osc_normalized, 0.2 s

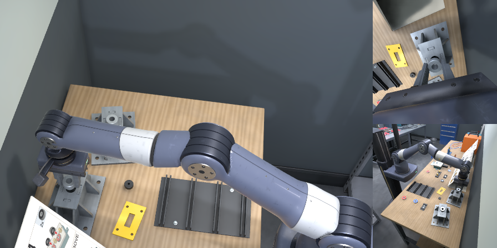R 713 -88 941, 0 1 -100, 100 -4 0, 33. Base. Camera 413 516 2092, 2 -58 -81, -99 -11 6

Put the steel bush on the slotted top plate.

[-0.002, 0.001, -0.027, 0.000, 0.000, 0.000, 0.99, 0.000, 0.000, 0.000]
